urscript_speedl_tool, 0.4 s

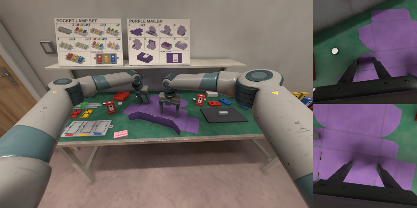R 89 476 564, 5 99 14, 94 0 -35, 95. L -88 470 718, 22 92 32, 93 -9 -36, 60. Base. Camera 492, 0 57 82, 100 0 0

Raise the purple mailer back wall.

speedl(in_tool([0.000, 0.000, 0.000, 0.00, 0.00, 0.00]), a=5) # right
rq_move(64) # right
speedl(in_tool([-0.004, 0.028, 0.009, 0.01, -0.01, 0.02]), a=5) # left
rq_move(135) # left
set_base([0.000, 0.000, 0.002])
